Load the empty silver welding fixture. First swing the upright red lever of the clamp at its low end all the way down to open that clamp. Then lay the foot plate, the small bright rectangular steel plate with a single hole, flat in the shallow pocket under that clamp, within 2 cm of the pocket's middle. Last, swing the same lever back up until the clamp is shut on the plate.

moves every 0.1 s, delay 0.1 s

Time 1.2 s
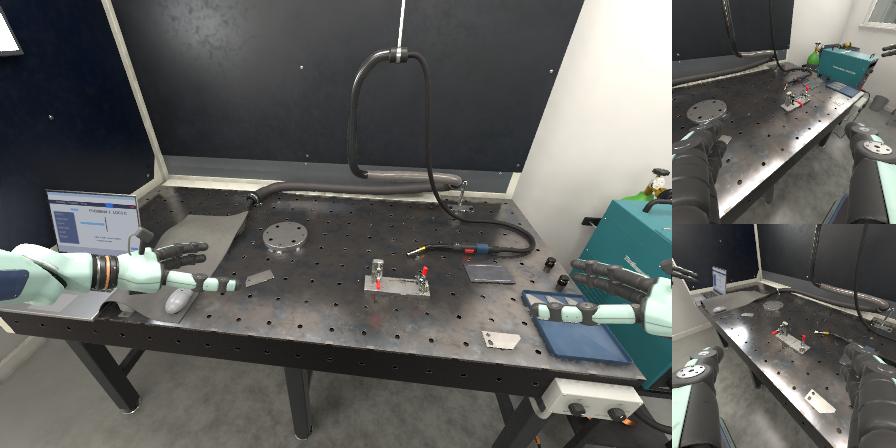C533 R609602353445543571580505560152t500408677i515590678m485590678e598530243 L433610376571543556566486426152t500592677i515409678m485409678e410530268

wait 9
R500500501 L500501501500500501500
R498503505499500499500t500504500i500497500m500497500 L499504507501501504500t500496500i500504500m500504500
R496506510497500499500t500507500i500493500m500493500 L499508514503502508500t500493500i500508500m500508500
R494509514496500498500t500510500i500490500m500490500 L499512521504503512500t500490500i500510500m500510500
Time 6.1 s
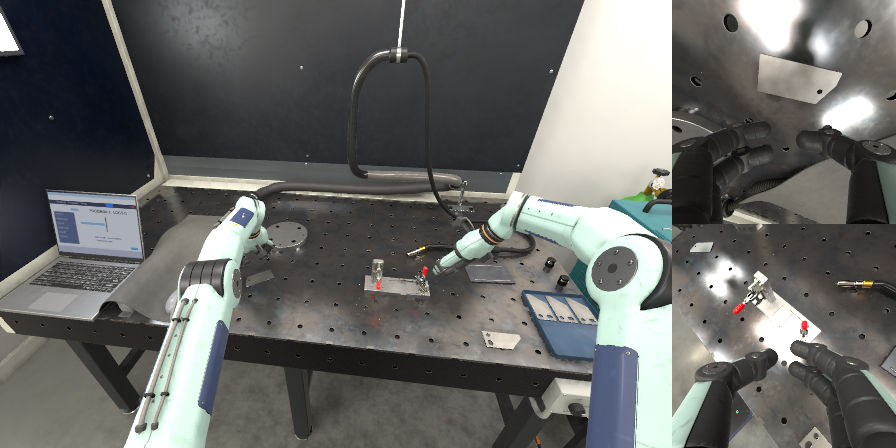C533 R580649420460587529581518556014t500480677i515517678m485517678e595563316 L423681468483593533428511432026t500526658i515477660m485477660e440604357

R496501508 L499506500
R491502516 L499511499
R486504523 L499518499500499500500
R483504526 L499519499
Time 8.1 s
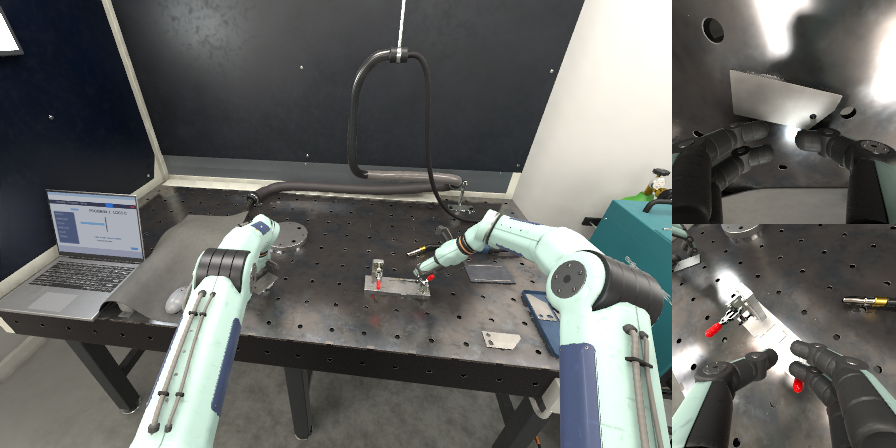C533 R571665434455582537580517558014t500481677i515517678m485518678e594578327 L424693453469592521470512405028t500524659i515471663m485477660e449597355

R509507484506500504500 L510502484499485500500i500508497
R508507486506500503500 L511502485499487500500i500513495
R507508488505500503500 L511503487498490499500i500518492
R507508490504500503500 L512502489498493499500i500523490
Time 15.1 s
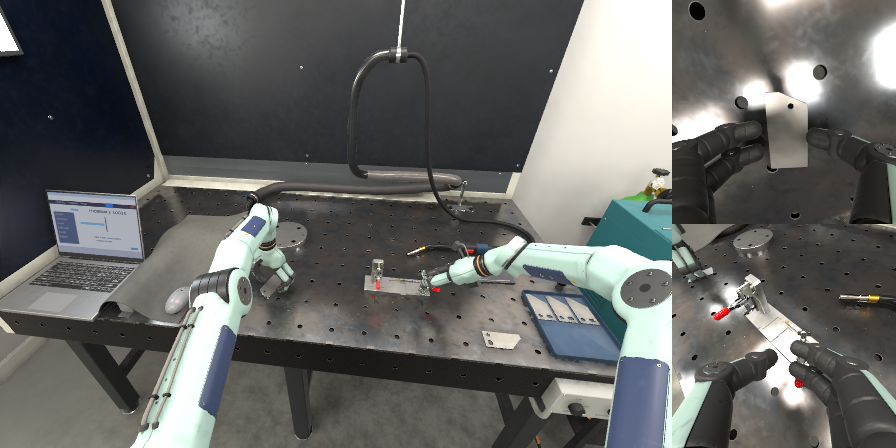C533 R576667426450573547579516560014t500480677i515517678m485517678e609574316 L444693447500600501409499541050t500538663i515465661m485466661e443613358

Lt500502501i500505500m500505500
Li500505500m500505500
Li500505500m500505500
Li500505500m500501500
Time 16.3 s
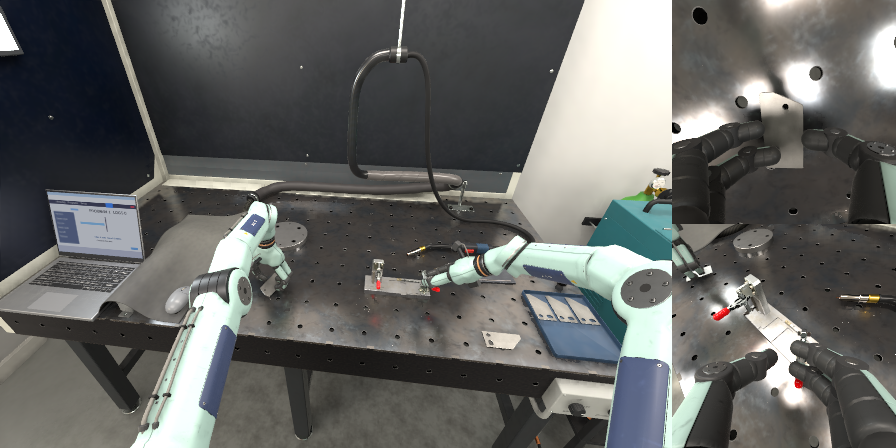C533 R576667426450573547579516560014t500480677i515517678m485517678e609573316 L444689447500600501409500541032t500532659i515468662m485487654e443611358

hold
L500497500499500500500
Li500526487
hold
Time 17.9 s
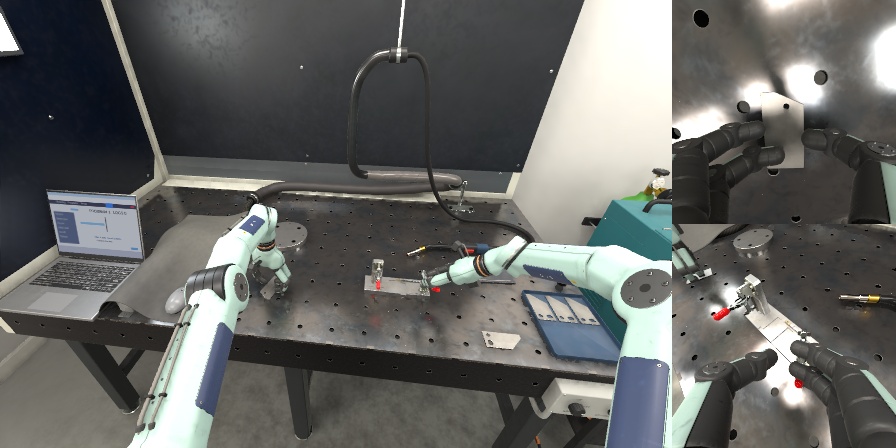C533 R576667426450573547579516560014t500480677i515517678m485517678e609574316 L444693445500600500409500541030t500532661i515469662m485490655e442610358

Lt500501500i500500501
Lt500501501i500499500m500499500
Lt500501502i500498500m500498500
Lt500501503i500498500
Lt500503506i500496500m500496500
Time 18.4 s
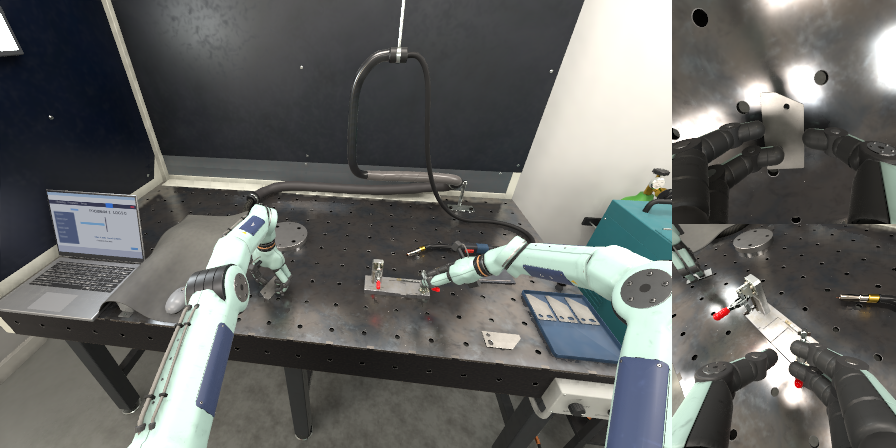C533 R576667426450573547579516560014t500480677i515517678m485517678e609574316 L444693445500600500409500541033t500533662i515468662m485489655e442610358

Lt500509510i500493503m500490502
Lt500511510i500493504m500484503
Li500496503m500482504
Lt500511505i500499501m500483508
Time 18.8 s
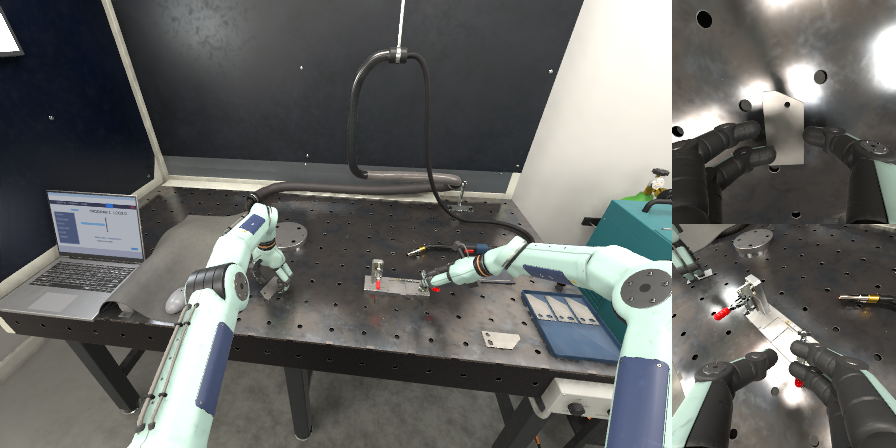C533 R576667427450573547579516560014t500480677i515517678m485517678e609574317 L444691446500600500409499541044t500535669i515462665m485477657e442609358

Lt500509502m500489507
Lt500509501i500501500m500494505
Lt500513502
Lt500512501m500499501
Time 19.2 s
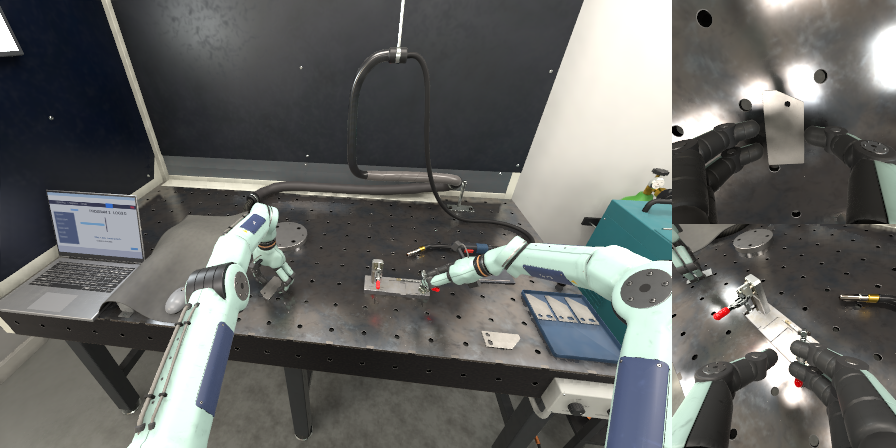C533 R576667426450573547579516560014t500480677i515517678m485517678e609574316 L444691446499600500409499541052t500537669i515461666m485463665e442609358

hold
Lt500508501
L498505499t500506501
Lt500505502
L498503499t500503502
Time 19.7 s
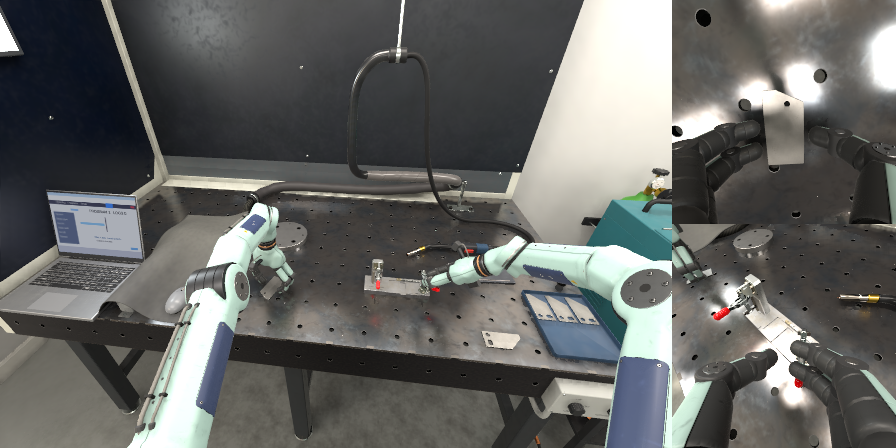C533 R576667426450573547579516560014t500480677i515517678m485517678e609574316 L444691446499600501409499541058t500543668i515462666m485462665e442609358

L499502498t500502502
L499501498t500500502
Lt500499502
L500501499t500498501
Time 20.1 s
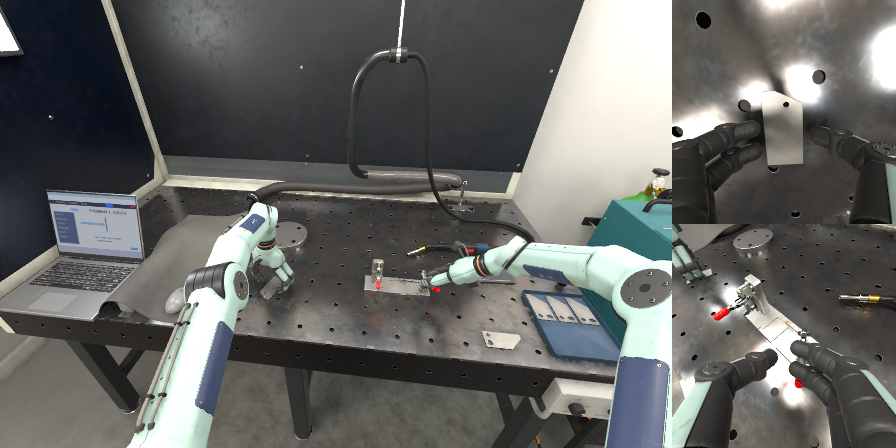C533 R576667426450573547579516560014t500480677i515517678m485517678e609573316 L444691445499600500409499541058t500543669i515462666m485462665e442608357

L500501499t500498501
Lt500497500
hold
L501502499t500497500
hold
L501504499
L501505499t500498500
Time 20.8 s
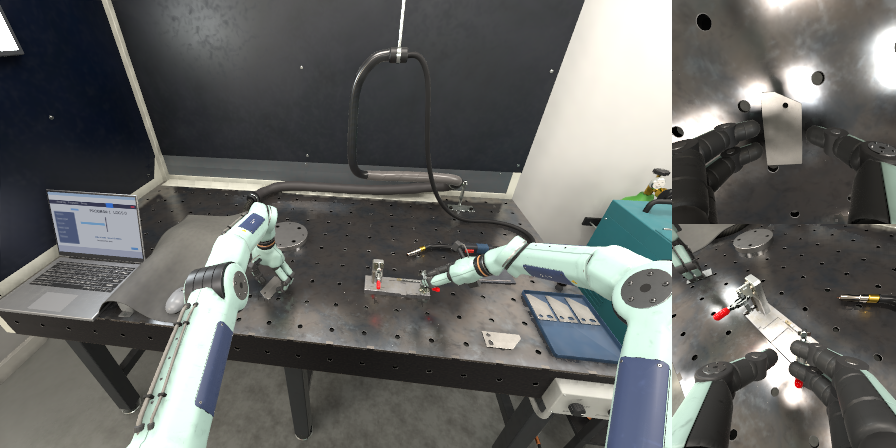C533 R576667426450573547579516560014t500480677i515517678m485517678e609573316 L443691445499600500409499541054t500539669i515462666m485462665e442608357

L501507499
L502508499
L502508499t500499501
hold
hold
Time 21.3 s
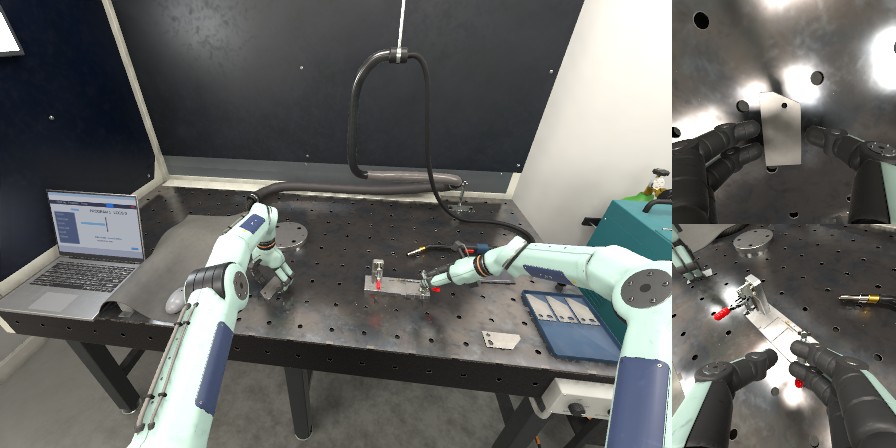C533 R576667426450573547579516560014t500480677i515517678m485517678e609574316 L443691446498600501409498541053t500538669i515462666m485462665e442608358

L502504498499501498500
R499500501 L502501498499502498500
L501499498
L501498499
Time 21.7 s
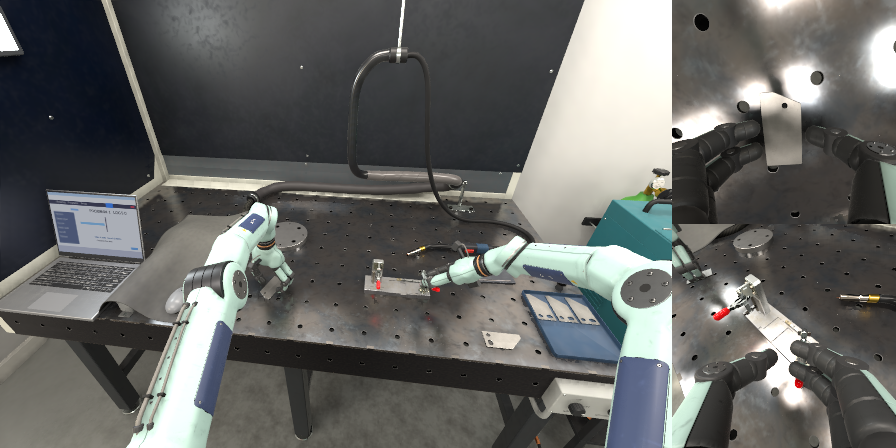C533 R576667426450573547579516560014t500480677i515517678m485517678e609573316 L443691445499600500409499542053t500538670i515462666m485462665e442607357

R501500500
L500501500t500504502
L500504500t500507502
L500507500
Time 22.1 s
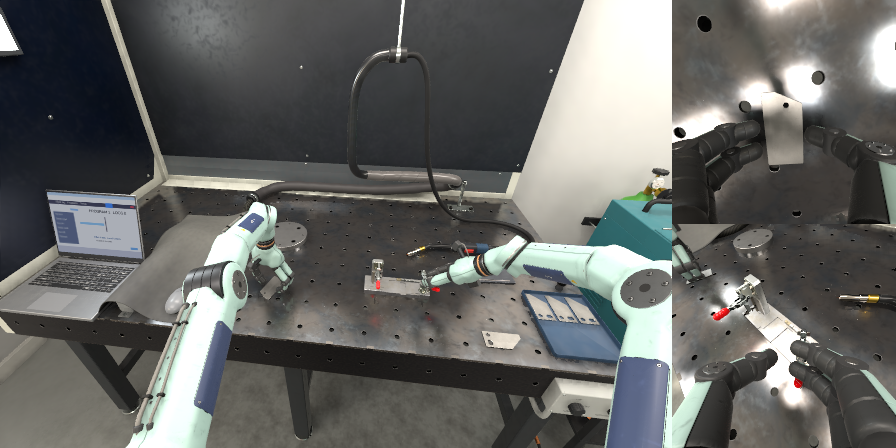C533 R576667426450573547579516560014t500480677i515517678m485517678e609574316 L444691445500600500409500542053t500538670i515462666m485462665e441608357

L500509500t500507501
Lt500507501
L499509499t500508501
Lt500506500
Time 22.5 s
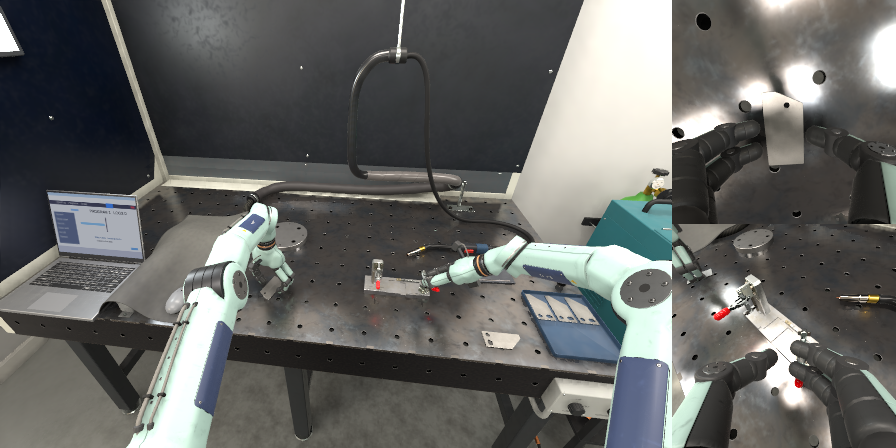C533 R576667427450573547579516560014t500480677i515517678m485517678e609574317 L444691446499600501409499542054t500539669i515462666m485462665e442607358

hold
Lt500504500
Lt500503500
L500504499t500499499i500503496m500502496
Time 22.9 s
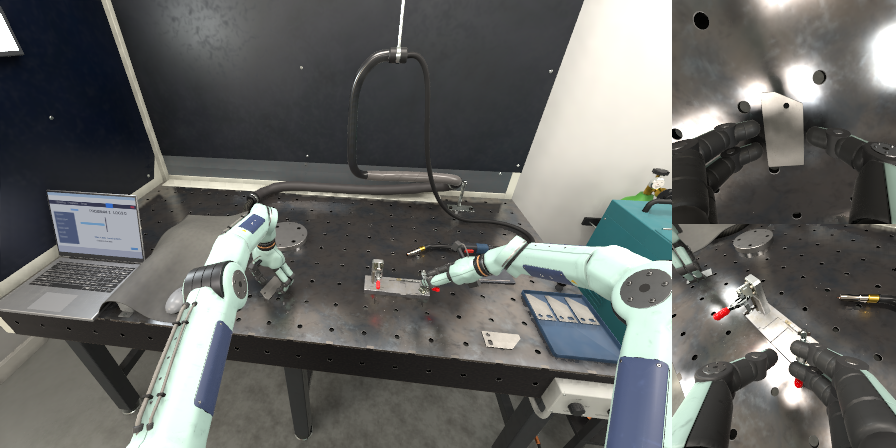C533 R576667427450573547579516560014t500480677i515517678m485517678e609574316 L444692445499600501409499542055t500539666i515462666m485462665e442607357

L500500499t500497494
L500498499t500496497i500502500m500502500
Lt500492496i500505500m500505500
Lt500490497i500507499m500508499
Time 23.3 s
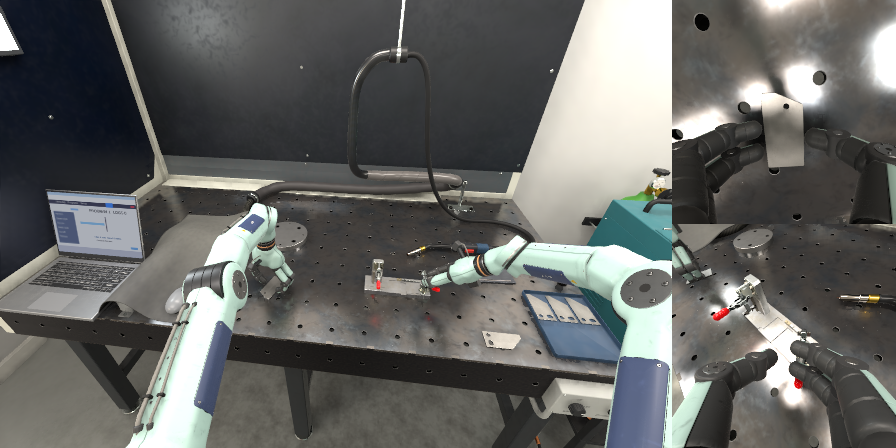C533 R576667426450573547579516560014t500480677i515517678m485517678e609574316 L444691445500600500409500542049t500536662i515465663m485464663e442607357

L500502500t500502499i500498500m500498500
R499500500 L500504500t500503501i500499499m500499499
L500505500t500507500i500496499m500495499
L500504500i500498499m500498499
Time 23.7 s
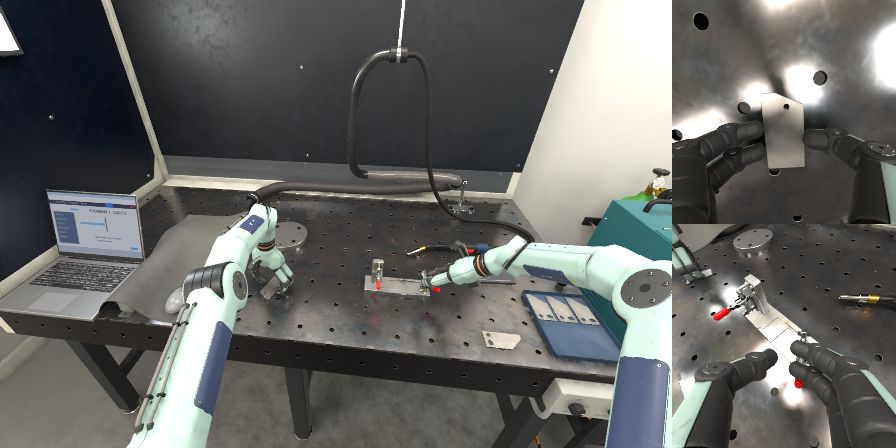C533 R576667426450573547579516560014t500480677i515517678m485517678e609573316 L444692445500600500409500542045t500534661i515467662m485467662e441608357

hold
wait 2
Lt500496499i500503499m500503499
Lt500495499i500504499m500505499
Li500504499m500504499
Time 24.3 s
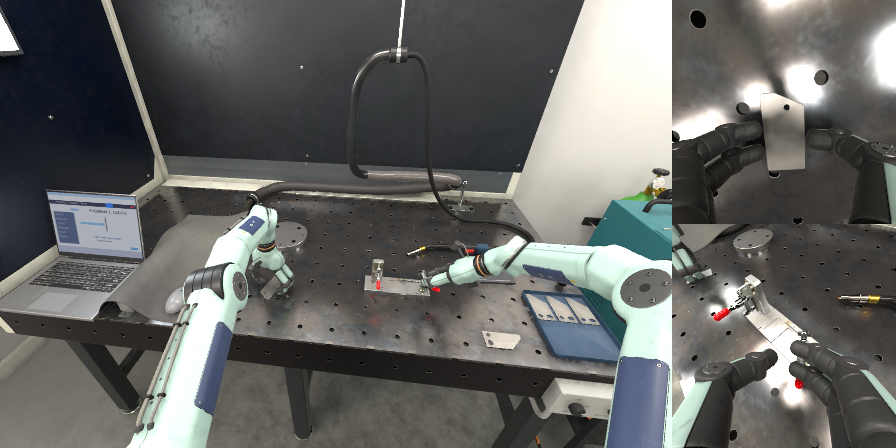C533 R576667426450573547579516560014t500480677i515517678m485517678e609573316 L444693445500600500409500542048t500536660i515465661m485465661e441609357

Li500503499m500503499
Lt500498499i500505499m500501499
Li500506499
Lt500495498i500503499m500503499
L500501500t500488495i500508497m500508497
R500500500 Lt500482492i500513494m500513495
Lt500480491i500515494m500515494
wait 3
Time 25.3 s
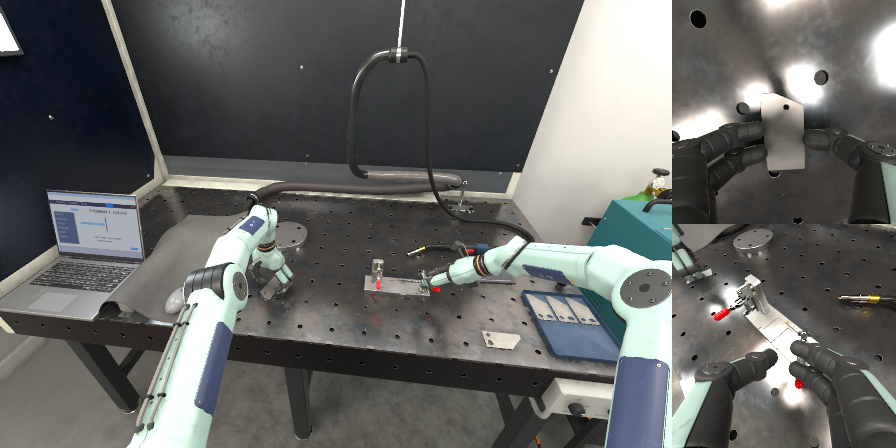C533 R576667426450573547579516560014t500480677i515517678m485517678e609574316 L444693445500600500409500542041t500533660i515469661m485469660e442609357

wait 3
L500500500
hold
L500499500
L500497500
L500494500
L500490500
L500489499
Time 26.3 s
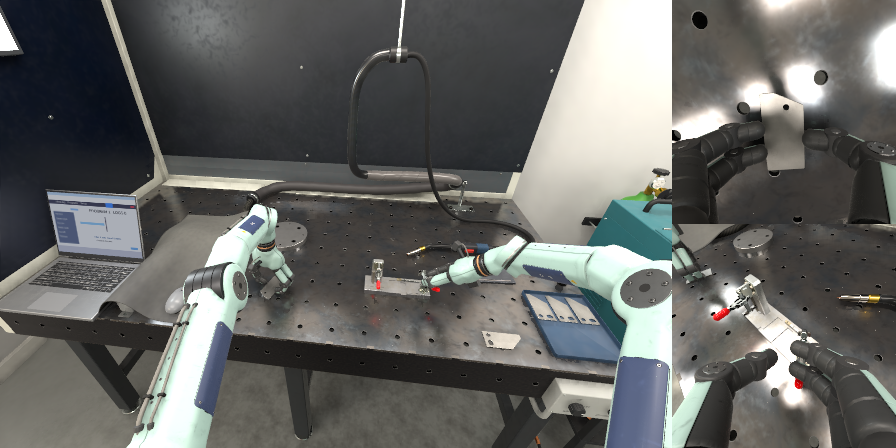C533 R576667426450573547579516560014t500480677i515517678m485517678e609573316 L444692445500600500409500542041t500533660i515469661m485469660e442608357

L500488500
L500490500
hold
hold
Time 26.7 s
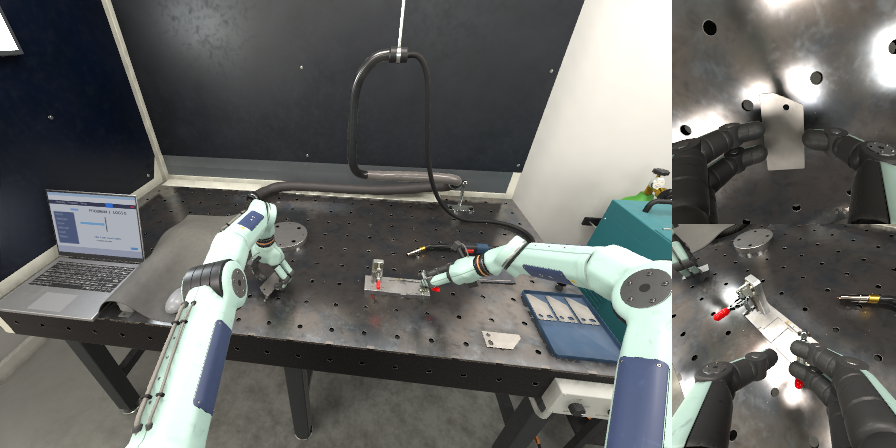C533 R576667426450573547579516560014t500480677i515517678m485517678e609574316 L444688445500600500409500542041t500533660i515469661m485469660e442606357

hold
R502499496498499500500 L504491499501498500500
R504498493496498500500 L507481498502496500500
R506497491494498500500 L510473498504494500500
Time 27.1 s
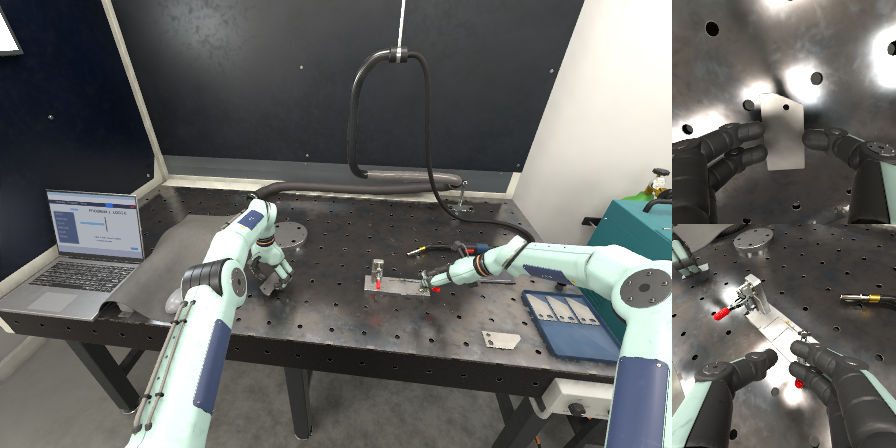C533 R576667425449574545578517560014t500480677i515517678m485517678e609573316 L445686445500600501409500541041t500533660i515469661m485469660e442601356

R506497489493498500500 L511470497504492500500
R507497488492497500500 L514466497504491500500
R507497487491496500500 L517461496505490499500
R508499486491497500500 L521459496506488498500
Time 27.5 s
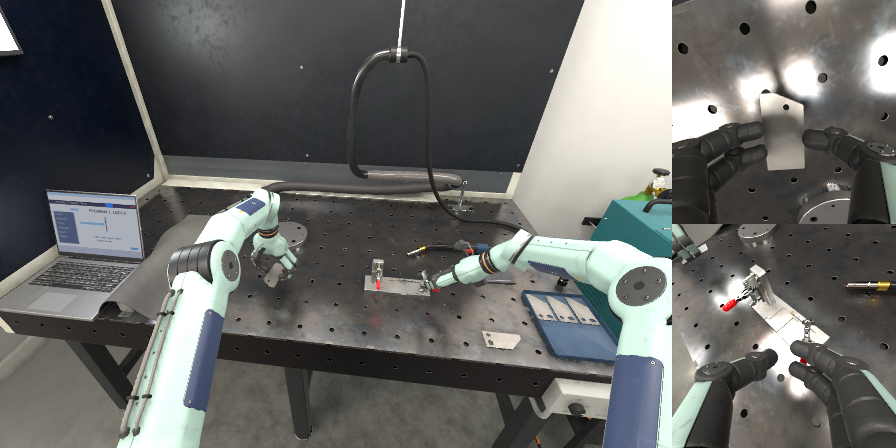C533 R579666421448578535576523561014t500480677i515517678m485517678e607573317 L450673444500600507405498530041t500533660i515469661m485469660e442585351

R508501485491497500500 L526460495506485498500
R508507485493497500500 L532467494506484497500
R508514486495498500500 L537474493505483496500
R507520487 L539483493504483495500
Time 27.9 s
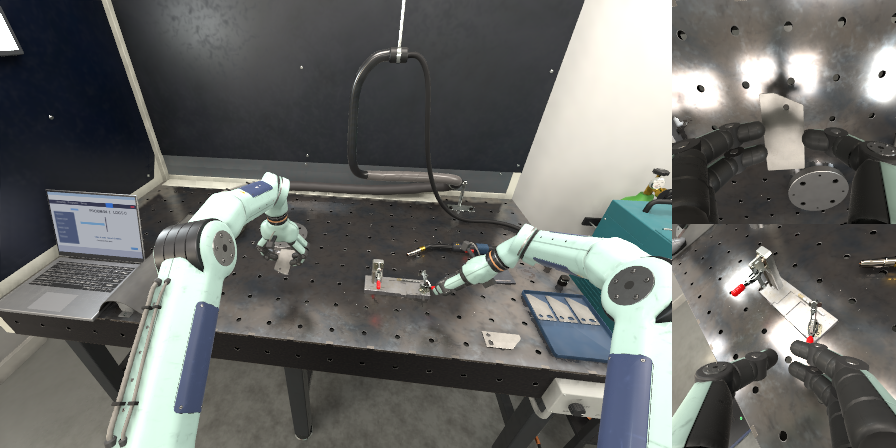C533 R582668414447581524573530561014t500480677i515517678m485517678e607574318 L462658442501599516400500508041t500533660i515469661m485469660e446571344

R505521490500499501500 L541490493504483494500
R502521497 L541495493504483493500
R498520503 L542497492504482493500
R495516508 L542498492503482493500
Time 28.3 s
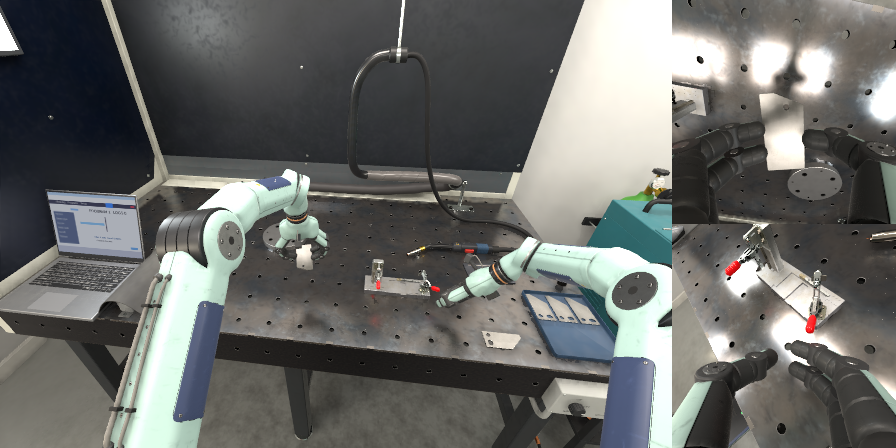C533 R584676411445581523572531562014t500480677i515517678m485517678e609578319 L479654439505597523402509483041t500533660i515469661m485469660e453565340

R494511511 L543498493503483493500
R495507510 L542498493503483493500
R496505507 L543499492502483493500
R498502503 L543500492502483493500
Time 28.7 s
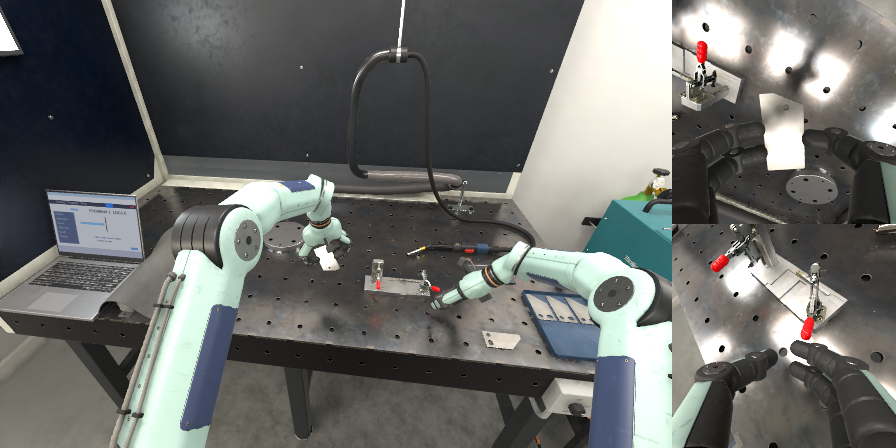C533 R582681415445581523572531562014t500480677i515517678m485517678e608583322 L497654436508596528411519459041t500533660i515469661m485469660e462562337

L544500493503483493500
L545500492503482493500
L544500492502482494500
L545501492502483494500
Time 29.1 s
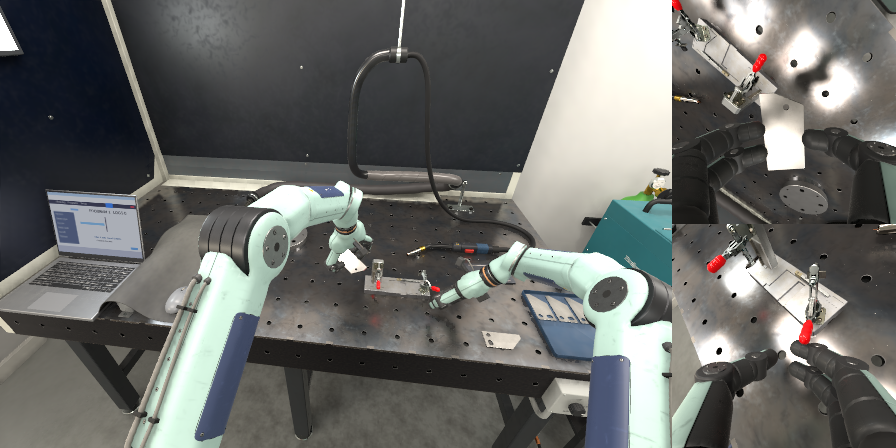C533 R581681416446581523572531562014t500480677i515517678m485517678e608583322 L513654434509594533424528441041t500533660i515469661m485469660e471562334

L545502493502483494500
L545502493502482494500
L544502493502482494500
L544505494503483494500
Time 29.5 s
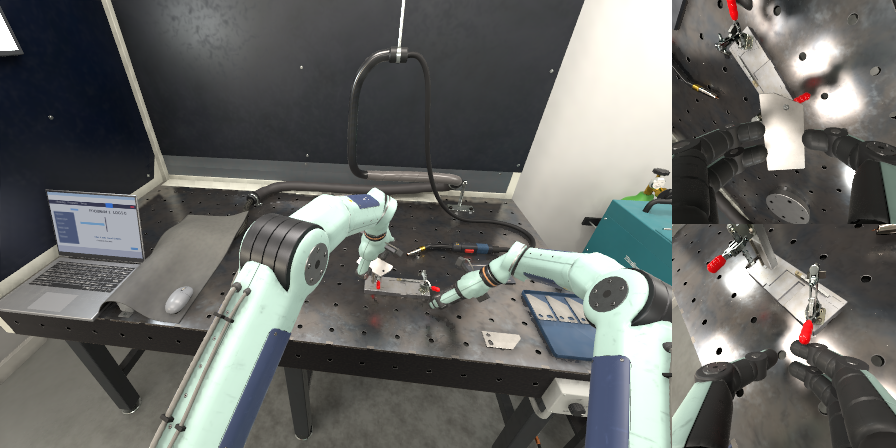C533 R581681416446581523572531562014t500480677i515517678m485517678e608583322 L532655431508592537445535424041t500533660i515469661m485469660e485565331

L542509495503483493500
L537517499502483493500
L531525504501484493500
L521533509501487494500
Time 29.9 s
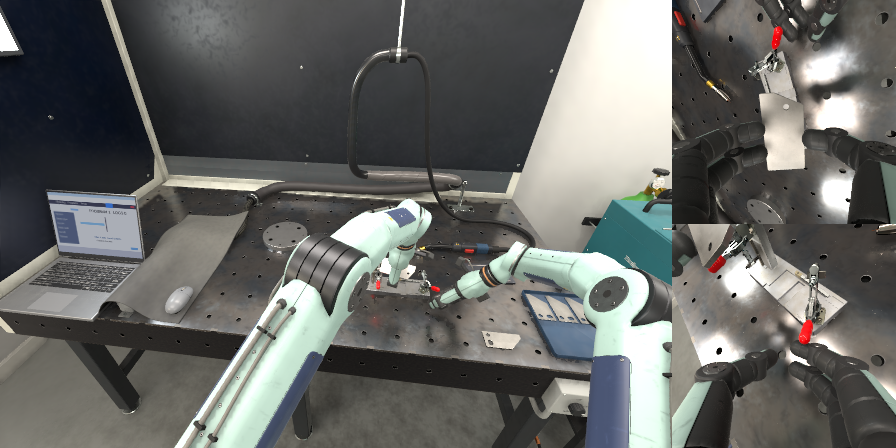C533 R581681416446581523572531562014t500480677i515517678m485517678e608583323 L551661430506591542473542413041t500533660i515469661m485469660e502577329

L512536513501491496500
L506534514500494497500
L505529514500496497500
L504523513
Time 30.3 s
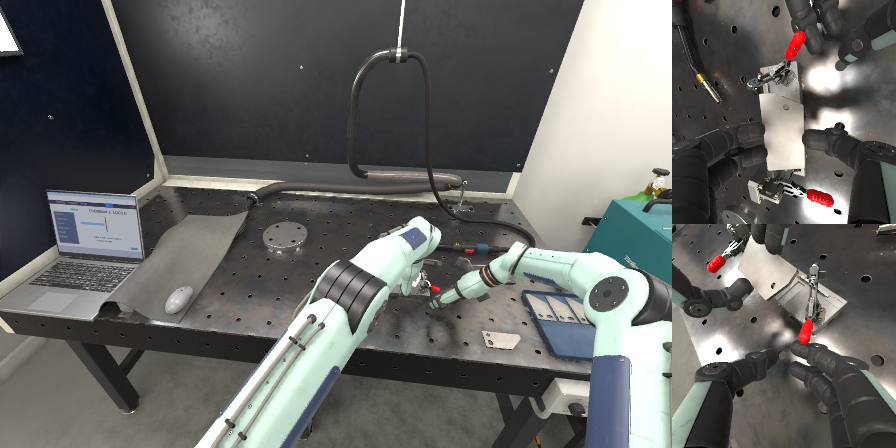C533 R581681416446581523572531562014t500480677i515517678m485517678e608583322 L557675435505590542487543411041t500533660i515469661m485469660e506592334

L505518511
L504513509
L503509507
L501504504
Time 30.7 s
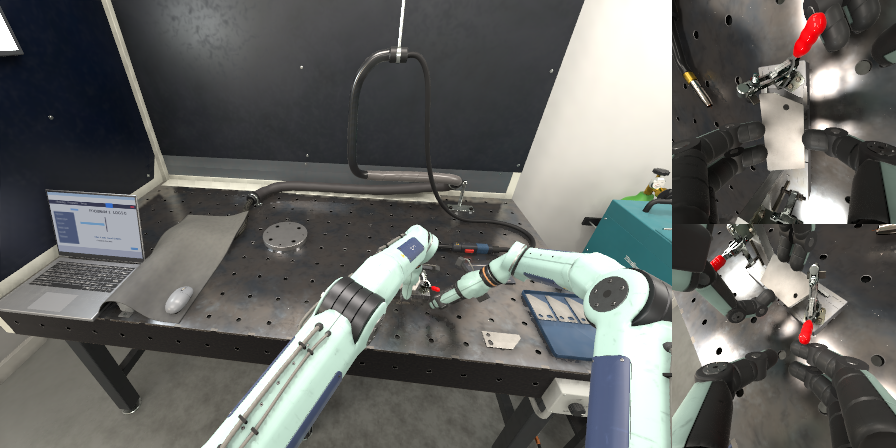C533 R581681416446581523572531562014t500480677i515517678m485517678e608583322 L558683439506590543488543411041t500533660i515469661m485469660e507603337

hold
hold
hold
hold
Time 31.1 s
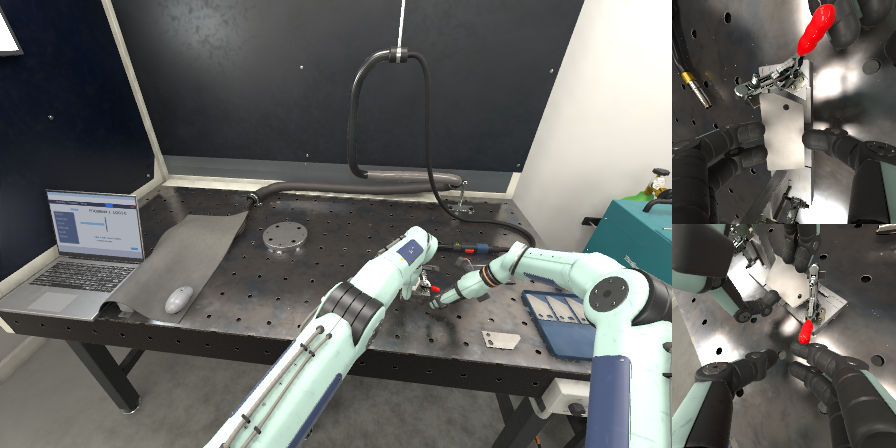C533 R581681416446581523572531562014t500480677i515517678m485517678e608583322 L559683440506590543488543411041t500533660i515469661m485469660e507604337

L502501503500499500500
L504504506
L503506505
L502506503
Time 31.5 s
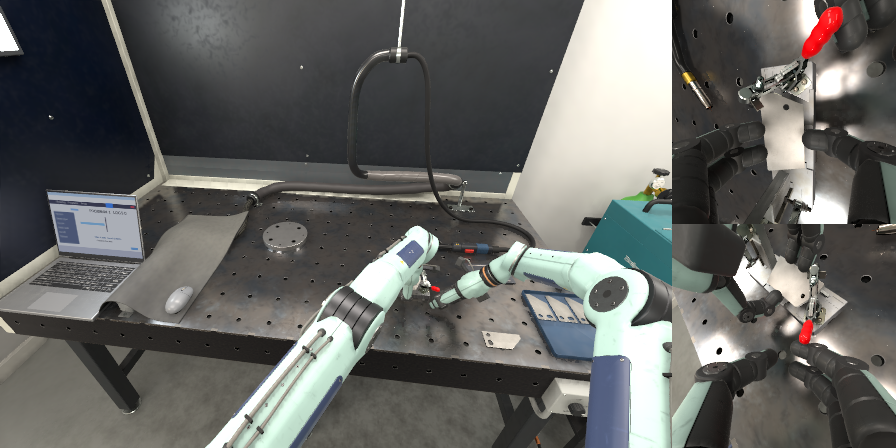C533 R581681416446581523572531562014t500480677i515517678m485517678e608583322 L560685442505590543488543411041t500533660i515469661m485469660e507612339

L501503501
L500503500
L499502499499500500500
L499502497498500500500
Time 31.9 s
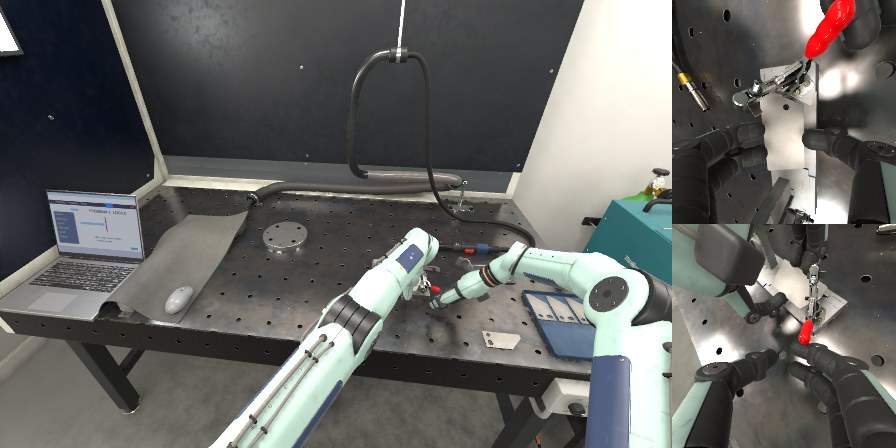C533 R581681416446581523572531562014t500480677i515517678m485517678e608583322 L560686442506590543488543411041t500533660i515469661m485469660e506614339

L498502496498500500500
L498501496498500500500
L499500497498500500500
L499500498
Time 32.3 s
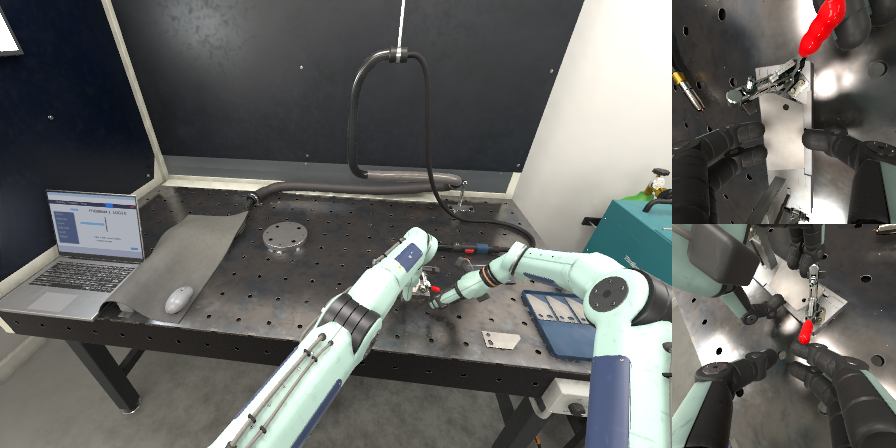C533 R581681416446581523572531562014t500480677i515517678m485517678e608583323 L559686441505591540488541409041t500533660i515469661m485469660e506613339

hold
hold
hold
hold
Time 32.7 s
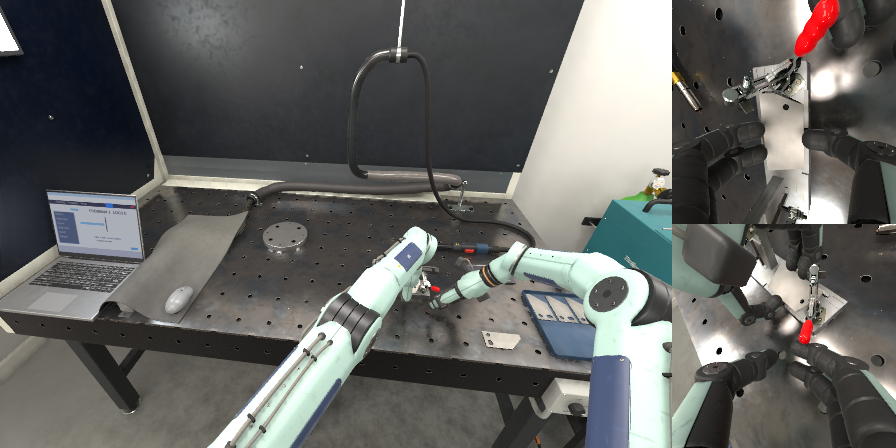C533 R581681416446581523572531562014t500480677i515517678m485517678e608583322 L559686440505592539488540409041t500533660i515469661m485469660e506613339

L500501500t500490495i500508497m500508498
Lt500500499i500501500m500501500
Lt500501500i500499500m500499500
hold
Lt500502501i500498500m500498500
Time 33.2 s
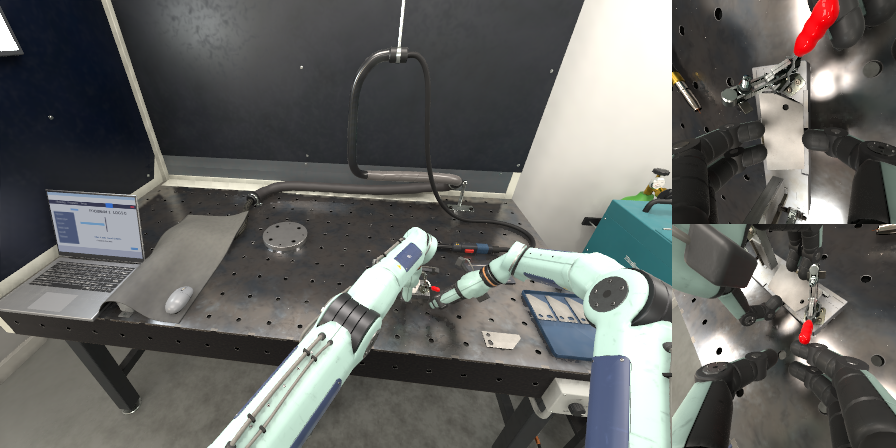C533 R581681416446581523572531562014t500480677i515517678m485517678e608583322 L559687440505592539488540409042t500533659i515469661m485468661e506613339

Lt500504500i500496500m500496501
Lt500503499i500497499m500498499
Lm500499499
Lt500500499i500500499
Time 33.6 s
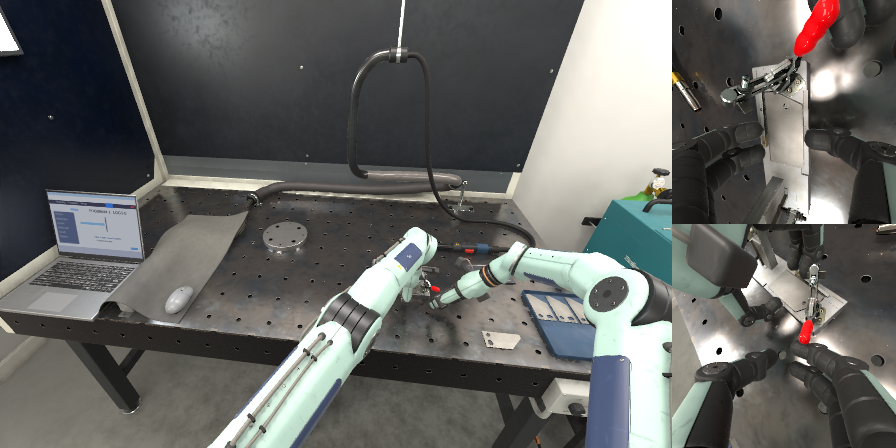C533 R581681416446581523572531562014t500480677i515517678m485517678e608583322 L559687440505592539488540409048t500536660i515466661m485466661e506613339

hold
L500499499
L500497499
L500495499
L500493499
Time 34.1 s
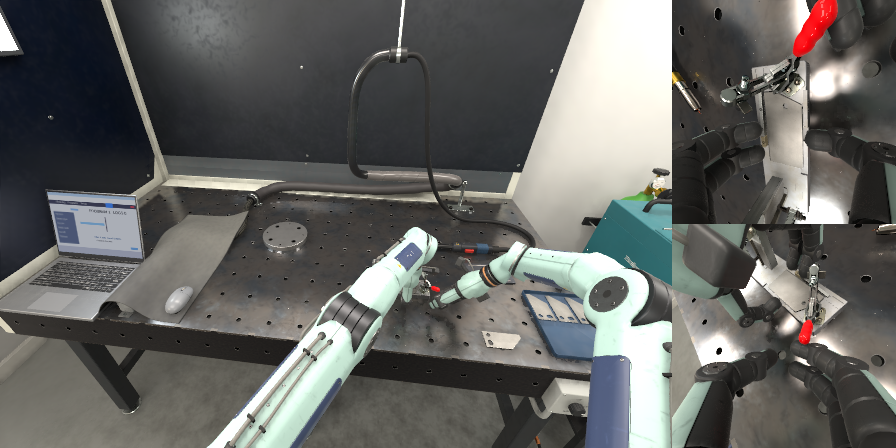C533 R581681416446581523572531562014t500480677i515517678m485517678e608583322 L559686440505592539488540409048t500536659i515465660m485466660e506612339

L500491500
L500491501
L500494501499500501500
hold
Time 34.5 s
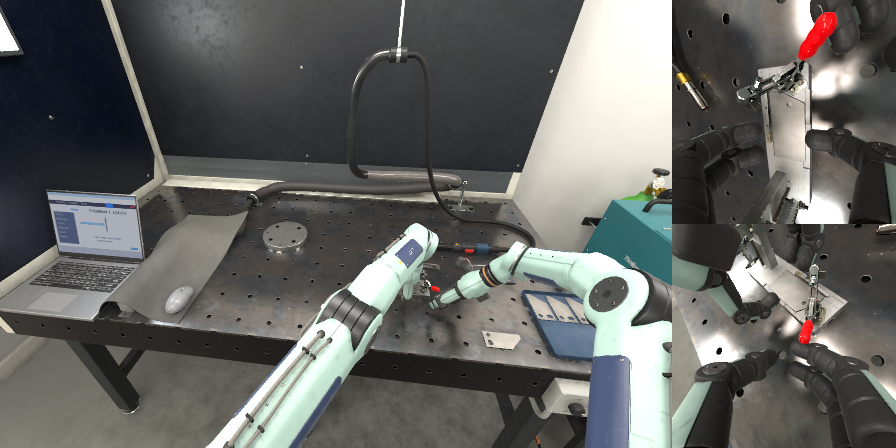C533 R581681416446581523572531562014t500480677i515517678m485517678e608583322 L559683440506592540488540409048t500536659i515465660m485466660e506610339

L499500500500500500500
hold
hold
hold
